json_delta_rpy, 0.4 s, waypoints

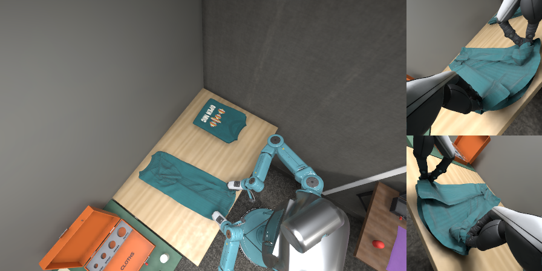R 428 -109 76, 0 0 -100, 97 23 0, 0, tips 15 38 125, 21 52 126, 6 53 126. L 436 89 77, 0 0 -100, -97 26 0, 0, tips 16 -39 125, 22 -53 126, 6 -50 125. Base. Camera 468 173 1385, 20 -37 -91, -89 -45 -2

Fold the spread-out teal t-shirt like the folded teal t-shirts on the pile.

{"right": {"position": {"x": 28.1, "y": -7.2, "z": 29.9}, "rotation": {"roll": 0.4, "pitch": -1.7, "yaw": 0.0}, "thumb": {"thumb_x": 5.6, "thumb_y": 44.3, "thumb_z": -25.6}, "index": {"index_x": -2.9, "index_y": -28.9, "index_z": -16.3}, "middle": {"middle_x": -1.0, "middle_y": -16.6, "middle_z": -9.3}}, "left": {"position": {"x": 29.5, "y": 5.7, "z": 29.6}, "rotation": {"roll": -0.7, "pitch": -1.5, "yaw": 0.0}, "thumb": {"thumb_x": 5.5, "thumb_y": -44.4, "thumb_z": -25.9}, "index": {"index_x": -3.9, "index_y": 30.8, "index_z": -16.8}, "middle": {"middle_x": -1.8, "middle_y": 12.6, "middle_z": -7.6}}, "base": {"forward": 0.0, "left": 0.1, "turn_left": 0.0}}
